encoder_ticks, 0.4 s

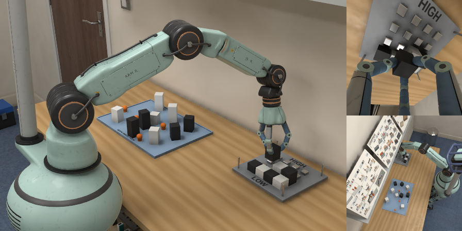R joints 16 56 63 -13 58 83, 598 -232 109, -8 -20 -98, -3 -98 20, 36, tips 0 -24 145, 24 14 146, -23 13 146. Torso joints 315. Base. Camera -468 -1102 897, 54 72 -44, 79 -61 -3
2233,2688,2765,1903,2712,2991,36,0,-24,145,24,14,146,-23,13,146,315,0,0,2048

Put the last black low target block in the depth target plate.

2235,2693,2769,1910,2700,2988,21,0,-10,140,2,4,136,-2,5,136,315,0,0,2048
